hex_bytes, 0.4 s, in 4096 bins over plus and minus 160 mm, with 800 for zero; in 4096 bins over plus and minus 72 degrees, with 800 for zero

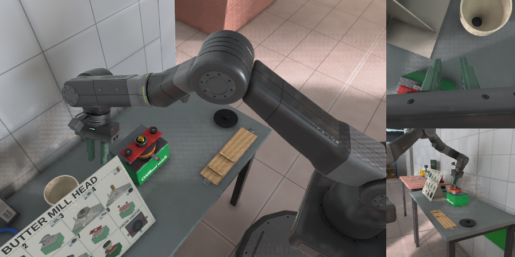R -255 723 461, -11 91 -41, -96 1 28, 27. Base. Camera 868, 2 78 62, 100 -3 0

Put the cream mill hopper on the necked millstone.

8BF9978D2748907927C0A800800800
